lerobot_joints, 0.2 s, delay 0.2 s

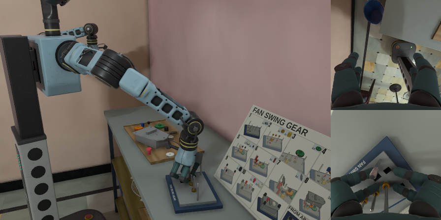R joints 46 94 -87 78 109 -56 -48, 286 -597 19, -5 11 -99, 91 41 0, 26, tips 19 -21 109, 19 21 109, -19 21 109, -19 -21 109. L joints 114 89 -96 129 -78 103 -48, 342 334 298, 0 0 -100, 0 -100 0, 112, tips 19 66 131, 19 -66 131, -19 -66 131, -19 66 131. Torso joints 743. Base. Camera -240 -1246 555, 54 78 -31, 82 -57 -1
{"right_j1.pos": 46.1, "right_j2.pos": 93.6, "right_j3.pos": -86.8, "right_j4.pos": 78.0, "right_j5.pos": 109.0, "right_j6.pos": -56.0, "right_j7.pos": -47.7, "right_grip.pos": 23, "right_thumb_x.pos": 18.5, "right_thumb_y.pos": -21.2, "right_thumb_z.pos": 109.0, "right_index_x.pos": 18.6, "right_index_y.pos": 20.7, "right_index_z.pos": 108.7, "right_middle_x.pos": -18.6, "right_middle_y.pos": 21.0, "right_middle_z.pos": 108.7, "right_ring_x.pos": -18.6, "right_ring_y.pos": -21.0, "right_ring_z.pos": 108.8, "left_j1.pos": 113.7, "left_j2.pos": 88.8, "left_j3.pos": -95.8, "left_j4.pos": 129.1, "left_j5.pos": -78.1, "left_j6.pos": 103.4, "left_j7.pos": -48.3, "left_grip.pos": 100, "left_thumb_x.pos": 18.6, "left_thumb_y.pos": 66.1, "left_thumb_z.pos": 131.1, "left_index_x.pos": 18.6, "left_index_y.pos": -66.0, "left_index_z.pos": 131.1, "left_middle_x.pos": -18.6, "left_middle_y.pos": -66.0, "left_middle_z.pos": 131.1, "left_ring_x.pos": -18.6, "left_ring_y.pos": 66.1, "left_ring_z.pos": 131.0, "t1.pos": 742.6, "forward.pos": 0.0, "left.pos": 0.0, "turn_left.pos": 0.0}

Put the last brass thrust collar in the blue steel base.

{"right_j1.pos": 47.0, "right_j2.pos": 96.2, "right_j3.pos": -85.3, "right_j4.pos": 80.8, "right_j5.pos": 108.0, "right_j6.pos": -58.3, "right_j7.pos": -46.6, "right_grip.pos": 24, "right_thumb_x.pos": 18.5, "right_thumb_y.pos": -21.5, "right_thumb_z.pos": 108.9, "right_index_x.pos": 18.6, "right_index_y.pos": 21.2, "right_index_z.pos": 108.6, "right_middle_x.pos": -18.6, "right_middle_y.pos": 23.1, "right_middle_z.pos": 109.4, "right_ring_x.pos": -18.6, "right_ring_y.pos": -23.0, "right_ring_z.pos": 109.5, "left_j1.pos": 113.7, "left_j2.pos": 88.9, "left_j3.pos": -95.8, "left_j4.pos": 129.1, "left_j5.pos": -78.1, "left_j6.pos": 103.5, "left_j7.pos": -48.4, "left_grip.pos": 100, "left_thumb_x.pos": 18.6, "left_thumb_y.pos": 66.1, "left_thumb_z.pos": 131.1, "left_index_x.pos": 18.6, "left_index_y.pos": -66.0, "left_index_z.pos": 131.1, "left_middle_x.pos": -18.6, "left_middle_y.pos": -66.0, "left_middle_z.pos": 131.1, "left_ring_x.pos": -18.6, "left_ring_y.pos": 66.1, "left_ring_z.pos": 131.0, "t1.pos": 742.6, "forward.pos": 0.0, "left.pos": -0.2, "turn_left.pos": 0.0}
